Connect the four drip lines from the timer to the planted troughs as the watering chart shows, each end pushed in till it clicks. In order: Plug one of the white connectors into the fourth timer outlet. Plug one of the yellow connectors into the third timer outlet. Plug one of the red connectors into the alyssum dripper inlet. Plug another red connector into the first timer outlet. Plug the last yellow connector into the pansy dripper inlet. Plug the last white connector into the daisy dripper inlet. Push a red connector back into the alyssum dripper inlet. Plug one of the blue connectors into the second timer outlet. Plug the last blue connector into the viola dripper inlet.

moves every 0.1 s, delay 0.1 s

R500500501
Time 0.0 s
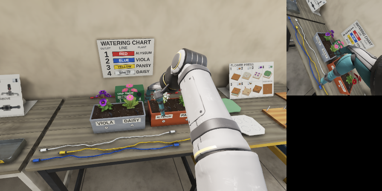C534 R512578346500600500449500586081t513490603i518589604m503589605e526557252 E469534

R500497501
R500490501e500491500
R500481501e500482501
R500472501e500474501
R500468501e500471501
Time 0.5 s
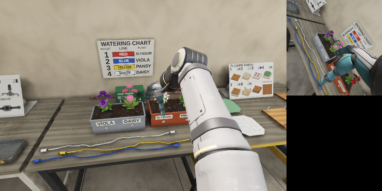C534 R512577346500600500449500586081t513490603i518589604m503589605e526556252 E469534

R500468501e500470501
R500470501e500470500
R500476502e500471499
R500485502e500480498
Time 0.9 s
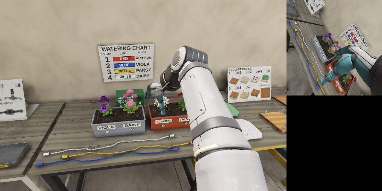C534 R512576346500600500449500586081t513490603i518589604m503589605e526555252 E469534

hold
hold
hold
hold
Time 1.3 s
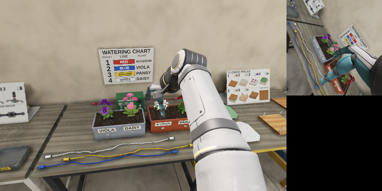C534 R512578346500600500449500586081t513490603i518589604m503589605e526557252 E469534

hold
Ri501500500
Rm501500500
Ri502500500m502500500
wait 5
R496507503500505498500t500505501i500492501m500494500
R492515505501510497500t500511501i500486501m500489500
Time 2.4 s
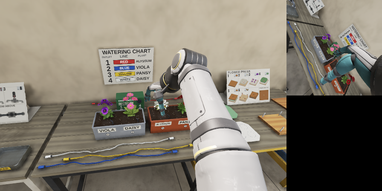C534 R511578347500600500450500587081t513491604i520587605m505588605e525557252 E469534

R487524507501516495500t500512501i500487500m500488500
R485530508502520494500t500512500i500489500m500488500
R483534510501522493500t500511500i500488500m500488500
R482535510501522492500t500512500i500488500m500488500
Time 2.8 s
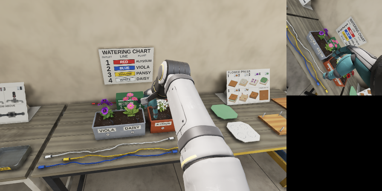C534 R507587349506600501468502595053t513506605i520570605m505572605e522558249 E469534

R483534510501521492500t500512500i500488500m500488500
R484531510501520493500t500511500i500495500m500489500
R487526508501517494500t500508500i500496500m500495500
R490520507500513496500t500503500m500497500
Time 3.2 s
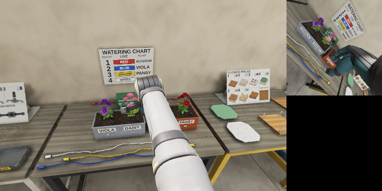C534 R502597351515599499492503600027t513519605i520559605m505559605e517557250 E469534

R494513505500508498500t500502499i500497499m500497499
R497507503500504499500t501512497i499493499m500492498
R499502502t500501500i501500500m500499500
Ri500502501m500502501
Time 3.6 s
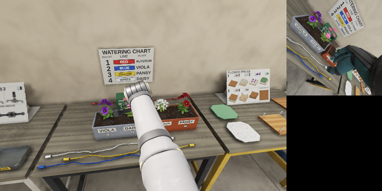C534 R501600352516599498497503600016t513526603i520555605m505554604e515557251 E469534

hold
R500500501
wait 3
R500500502
hold
hold
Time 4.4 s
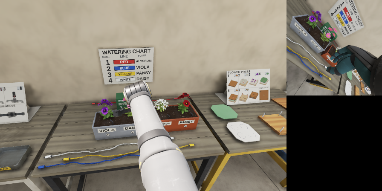C534 R501600352516599498497503600024t513521604i520558606m505558605e515557251 E469534

hold
hold
B502501499
B508503495
B518507488
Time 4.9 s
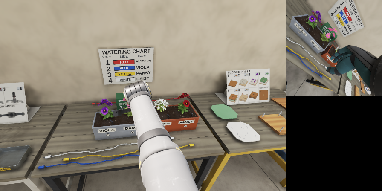C534 R501600353516599498497503600024t513521604i520558606m505558605e514557252 E469534

B528510482
B537514477
B545516472
B552518467
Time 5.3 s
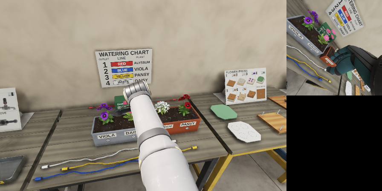C534 R501600353516599498497503600024t513521604i520558606m505558605e515557252 E469534

B557520463
B561522460
B565523458
B567523458
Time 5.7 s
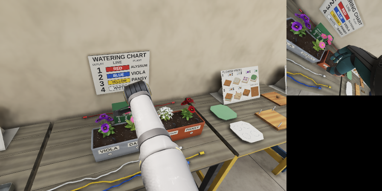C534 R501600353516599498497503600024t513521604i520558606m505558605e515557252 E469534

B566523458
B564522459
B562522460
B557520463
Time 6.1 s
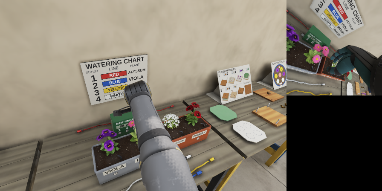C534 R501600352516599498497503600024t513521604i520558606m505558605e515557251 E469534

B551518467
B544516472
B536514477
B527510483
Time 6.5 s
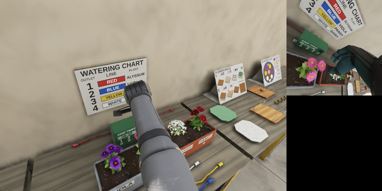C534 R501600352517599498497503600024t513521604i520558606m505558605e516557251 E469534

B517506489
B508503495
hold
hold
